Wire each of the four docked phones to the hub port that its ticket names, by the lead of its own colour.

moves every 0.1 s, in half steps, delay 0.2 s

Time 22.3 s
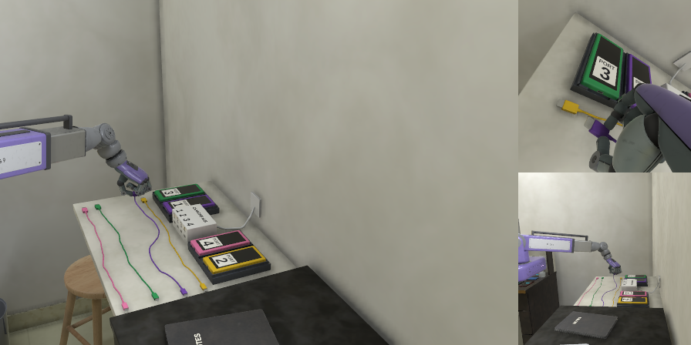C524 R409687620486599499598514512000t517535604i519560603m507533570r492528564l483531557e378629590

R520492463500538498500
R520494461500538500500
R520496461500540500500
R520498463500540500500
R520500461500538500500
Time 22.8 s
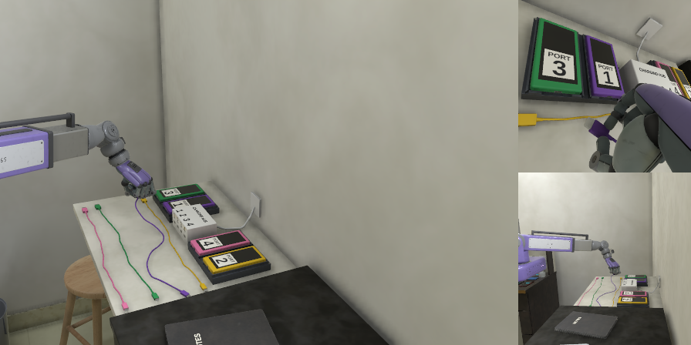C524 R414684611487599505597514479000t517535604i519560603m507533570r492528564l483531557e381627588

R523502459500538500500
R523504459500538498500
R523506459500538498500
R523510457500538500500
R523512457500540500500
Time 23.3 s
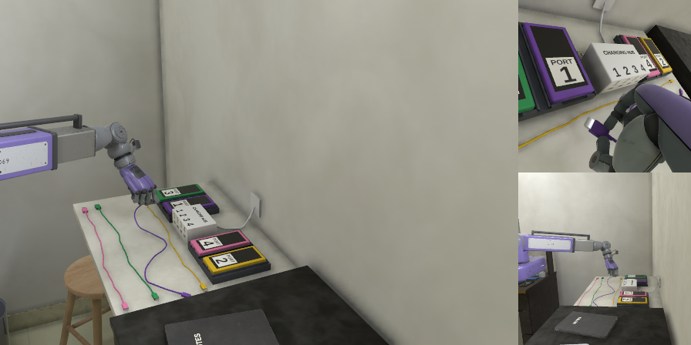C524 R420685601490599510584514447000t517535604i519560603m507533570r492528564l483531557e387627586

R523512457498540500500
R523512459498538500500
R522512461500536498500
R524514465500534498500
R526516476500528500500t501512493i503488492
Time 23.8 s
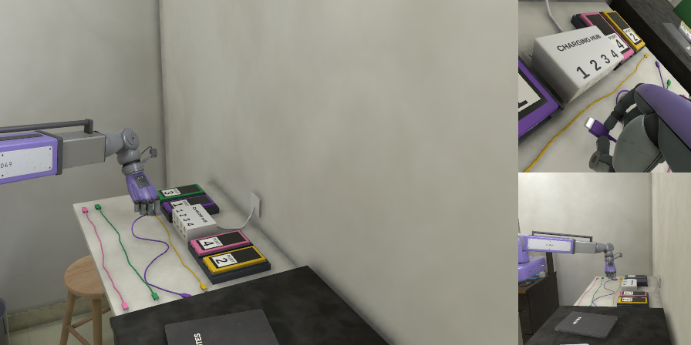C524 R426688591494599512561513422000t518535604i519560603m507533570r492528564l483531557e395630584

R530518489500518500500
R528520500500508500500
R525518506
R515510504
R506502501
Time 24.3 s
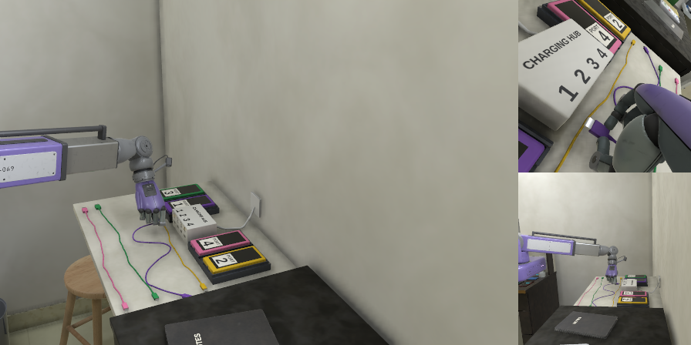C524 R433692587498599513543513411000t517535604i519560602m507533570r492528564l483531557e403634583

hold
hold
hold
R504498499501502496500
R508498501503504494500
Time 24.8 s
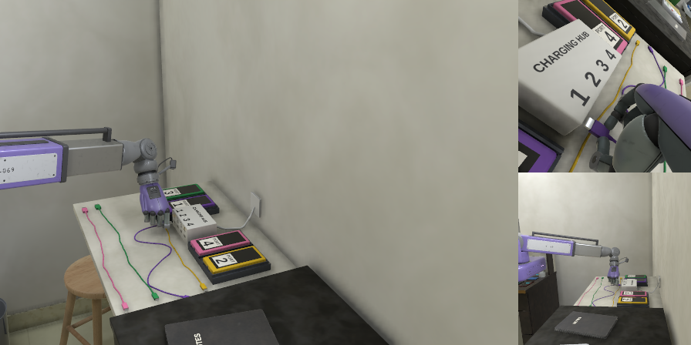C524 R435694587497599513543513411000t517535605i519560602m507533570r492528564l483531557e405636584

R508498501
R506498501
hold
R502498498
R502498498
